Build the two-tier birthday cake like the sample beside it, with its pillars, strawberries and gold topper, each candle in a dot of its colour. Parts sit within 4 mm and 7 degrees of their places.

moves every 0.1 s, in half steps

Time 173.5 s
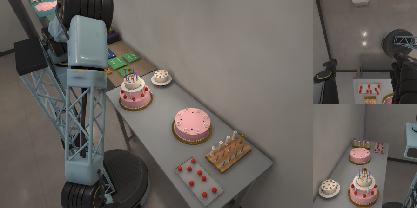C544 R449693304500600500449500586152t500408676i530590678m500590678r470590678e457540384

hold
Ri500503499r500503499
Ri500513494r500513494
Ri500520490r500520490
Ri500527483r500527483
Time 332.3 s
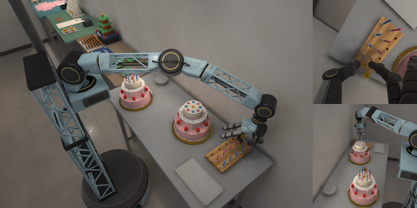C544 R607733415492600504409491541020t500476676i530622660m500519677r470622660e512631459

R500536497t500503499i500502498m500497499
R500548497t500505499i500500499m500493498r500500499
R500550500t500499500i500504496m500501500r500504496
R500542500t500500501m500504501r500503497
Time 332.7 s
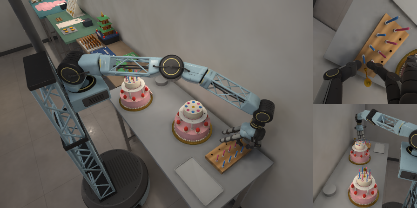C544 R607741415492600504409491541013t500479675i530618663m500515676r470618663e512638457

R500528500t500499501i500508493r500503497
R500518500i500505496
R502510501i500505496r500503497
Rr500505496
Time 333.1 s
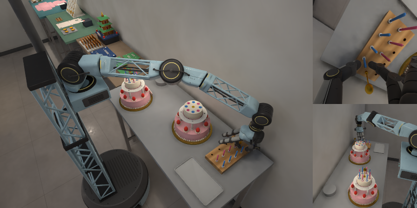C544 R607746415492600504409491541019t500478676i530624658m500520678r470616665e511642456

hold
Rr500506495
Rr500505496
Rr500504496
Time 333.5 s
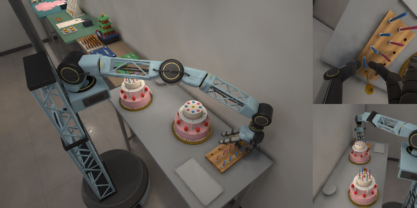C544 R607746415492600504409491541019t500478676i530623658m500520678r470622660e511642456

hold
hold
Rt500502500m500499500
Rt500505500m500496500
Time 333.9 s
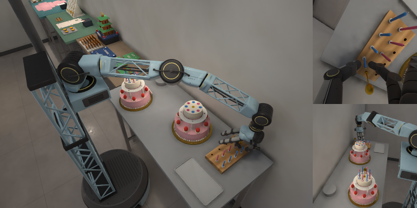C544 R607746415492600504409491541019t500478676i530623658m500520678r470624657e511642456

hold
Rt500505500m500496500
Rt500505500m500496500
Rt500505500m500496500
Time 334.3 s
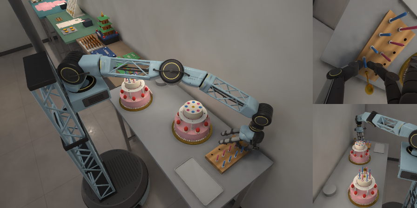C544 R607746415492600504409491541007t500484676i530623658m500514678r470624657e511642456

Rt500505500m500496500
Rt500502500m500499500
Rt500502499i500501499m500496498r500499501
Rt500505497i500497502m500490496r500494505
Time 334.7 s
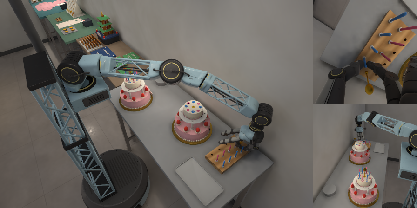C544 R607746415492600504409491541004t500486676i530623659m500514678r470624657e511642456

R497496500t500508496i500493506m500487494r500493506
R497482500i500491507m500488495r500492506
R499462502i500493505m500488495r500492506
R494434508i500494504r500492506
